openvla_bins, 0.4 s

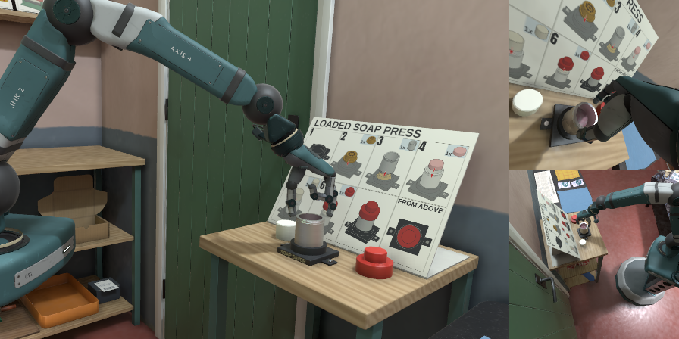R 114 82 891, -5 98 17, 99 2 15, 41, tips 15 9 124, 15 85 125, 7 43 70. Camera 324, 5 -98 -17

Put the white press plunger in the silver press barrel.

128 123 127 128 128 128 110 128 128 128 128 128 128 128 129 129
